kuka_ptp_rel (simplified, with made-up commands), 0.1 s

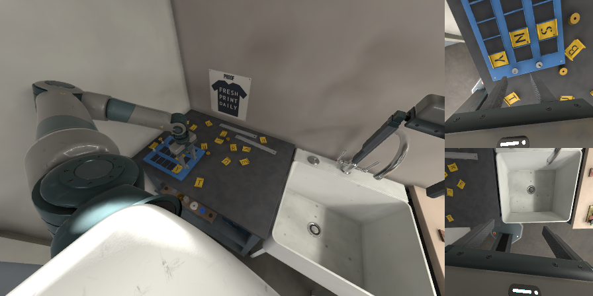R joints 115 36 -93 114 -67 92 -101, 505 -138 416, 0 0 -100, 0 -100 0, 128. L joints 67 87 -98 125 -110 66 136, 369 487 67, 0 0 -100, 100 7 0, 61. Torso joints 865. Base. Head 39 48. Camera 116 52 708, 52 42 -75, 63 -78 0

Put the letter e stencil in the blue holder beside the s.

L: PTP_REL {A1 1.58, A2 -3.27, A3 -0.75, A4 -1.21, A5 0.62, A6 0.89, A7 -0.65}
